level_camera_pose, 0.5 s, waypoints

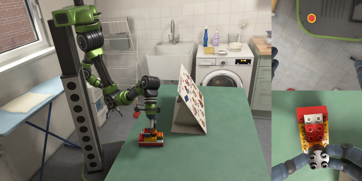R 18 645 853, 1 100 9, 14 -9 99, 23, tips 0 -20 128, 12 20 130, -12 21 130. L -321 1056 1624, 4 100 0, -99 4 -12, 126, tips 0 75 145, 12 -74 147, -12 -74 147. Base. Camera 1627, -5 44 89, 99 11 0
R504661463501600509514491599023t500500500i500500500m500500500 L420764656504600500401504488126t500500500i500500500m500500500 B500500500

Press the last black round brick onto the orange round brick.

R505663463501600509513491599009t500509496i500491496m500489495 B500501500
